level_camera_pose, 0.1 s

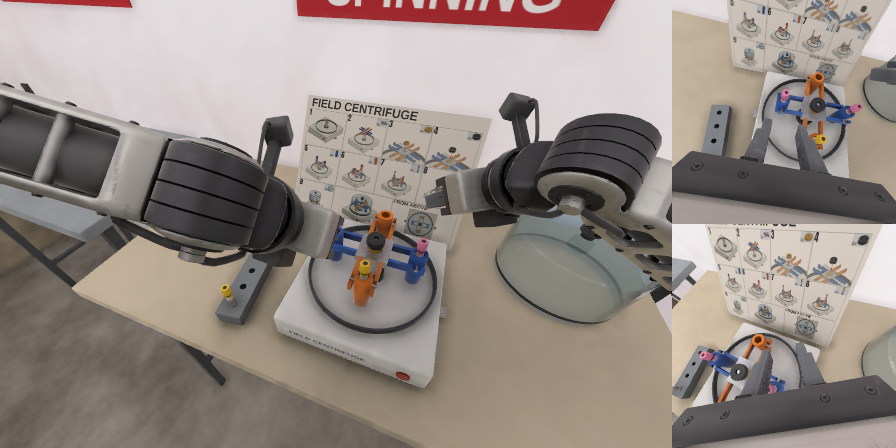R 171 261 331, -16 71 69, 97 0 23, 34. L -30 267 264, 25 76 60, 92 0 -39, 34. Base. Head -1 44. Camera 491, 0 69 73, 100 0 0
R543565333484571569597500523034 L493567316525576560592500461034 B500500500 E500500

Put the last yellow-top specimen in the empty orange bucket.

R529566330476571566594500534034 L482566319520576562595500468034
